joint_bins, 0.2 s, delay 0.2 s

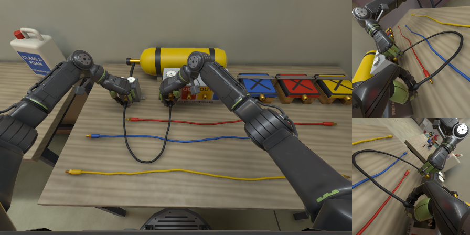R joints 59 6 -49 57 72 -76 -57, 563 27 902, 6 -1 -100, 0 100 -1, 11, tips 15 32 125, 23 59 125, 7 58 125, -10 43 56, -22 42 51. L joints 60 36 -54 62 95 -80 -77, 561 219 901, 6 1 -100, 1 100 1, 11, tips 14 -32 125, 23 -59 125, 6 -58 125, -10 -43 55, -22 -42 51. Torso joints 458. Base. Head 0 53. Camera 99 2 1418, 60 0 -80, 0 -100 0

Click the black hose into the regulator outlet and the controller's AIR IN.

128 128 128 128 128 128 128 0 128 128 128 128 128 128 128 128 128 128 128 128 128 128 128 128 128 128 128 128 128 128 0 128 128 128 128 128 128 128 128 128 128 128 128 128 128 128 128 128 128 128 128 128
